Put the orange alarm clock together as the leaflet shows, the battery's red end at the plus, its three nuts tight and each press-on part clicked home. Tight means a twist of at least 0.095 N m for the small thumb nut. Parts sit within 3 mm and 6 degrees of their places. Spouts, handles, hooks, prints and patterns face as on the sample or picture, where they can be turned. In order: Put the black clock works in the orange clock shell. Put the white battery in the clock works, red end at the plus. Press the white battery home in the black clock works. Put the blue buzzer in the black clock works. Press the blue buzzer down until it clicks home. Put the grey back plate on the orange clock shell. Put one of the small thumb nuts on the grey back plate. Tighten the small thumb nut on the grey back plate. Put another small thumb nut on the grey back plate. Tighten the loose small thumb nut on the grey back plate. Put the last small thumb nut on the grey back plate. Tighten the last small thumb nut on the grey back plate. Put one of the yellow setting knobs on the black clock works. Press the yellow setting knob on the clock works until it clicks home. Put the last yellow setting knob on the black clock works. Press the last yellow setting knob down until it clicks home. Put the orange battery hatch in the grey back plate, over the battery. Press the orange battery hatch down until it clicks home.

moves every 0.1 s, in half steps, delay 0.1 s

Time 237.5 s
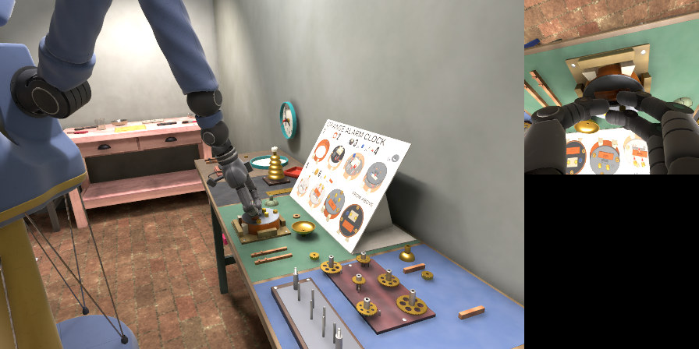C519 R488607478536593505494497600002t500485660i515516661m485502657e429421452

Rt500497500i500503500m500503500
Rt500495500i500505500m500505500
Rt500497499i500502499m500511501
Rt500499499i500499499m500511502
Rt500501499i500497499m500509502
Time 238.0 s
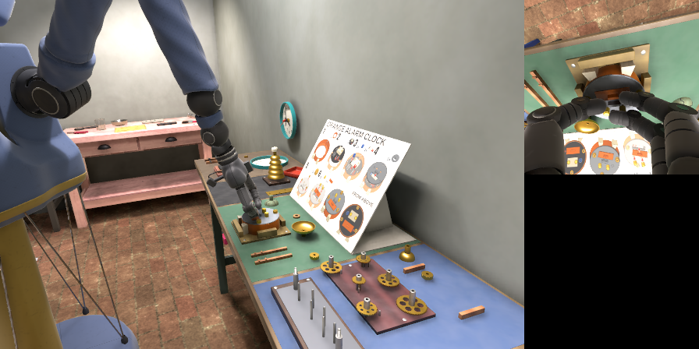C519 R488607478536593505494497600012t500481659i515520661m485511658e429421452

Rm500505502
R499498502
R498498506501500511500i500499500
R497496513501498531500
R497494520501498544500
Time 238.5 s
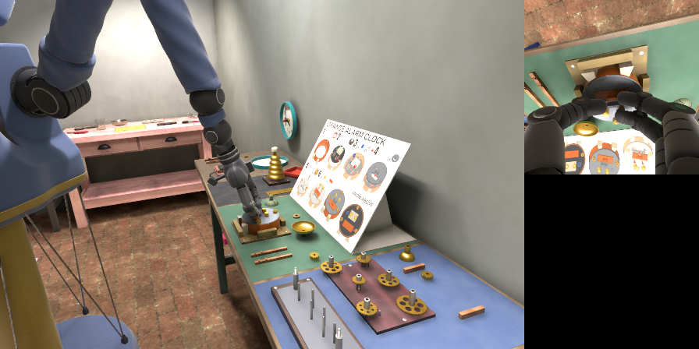C519 R488607479526596506494495600012t500482659i515517660m485516660e430420455

R497496520500498548500
R498498516501498538500
R497498508501500518500
hold
hold
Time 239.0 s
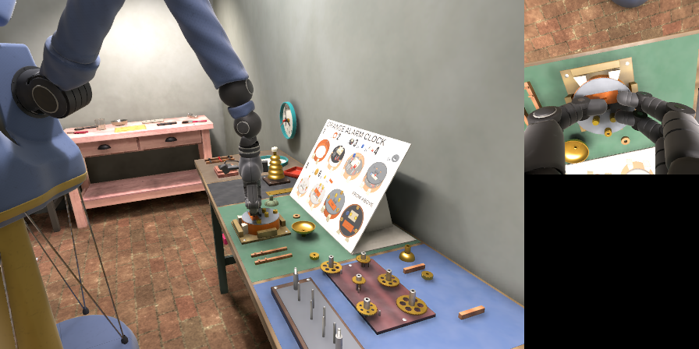C519 R487607482500600507495493600012t500482659i515517660m485516660e435422461

hold
hold
hold
R499502502
R497506500
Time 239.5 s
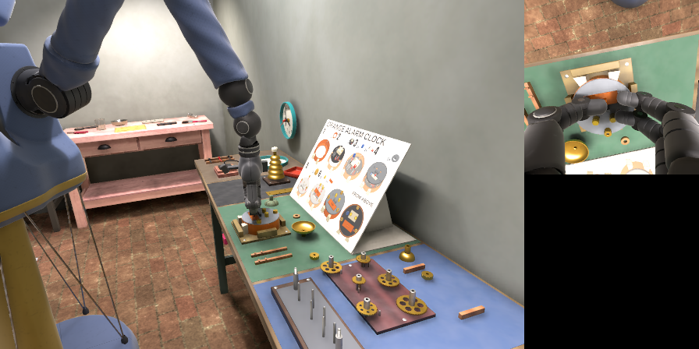C519 R487607483500600507495493600012t500482659i515517660m485516660e436422461

R497508500
R497508500
R499512502
R499514502
R498516503t500498504
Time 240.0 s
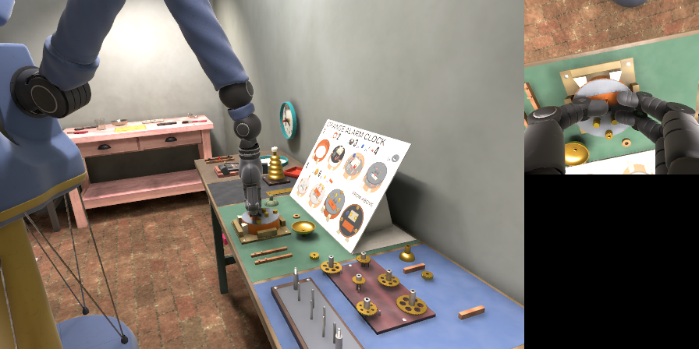C519 R487609482500600506495494600010t500484655i515517660m485516660e437423461

R498518503
R496522505t500496506
R498526506t500495507
R497528508t500494508
R497530508t500493510
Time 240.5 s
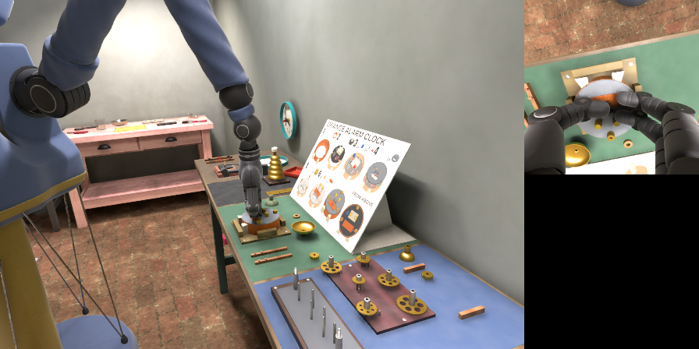C519 R487609481500600505495495600008t500486652i515517660m485516660e438424462

R500498503500500500500t500492511
R500498503t500490512
Rt500490510
hold
Rt500490509
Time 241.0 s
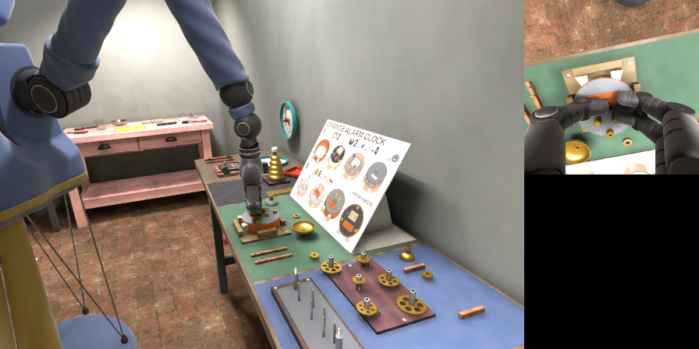C519 R487608482500600504495496600010t500484658i515517660m485516660e437423462

Rt500490509
R497504498t500481508i500507500m500508500
R497488498t500469507i500516500m500516500
R494474495t500462506i500518501m500518501
R491466493500500500500t500468502
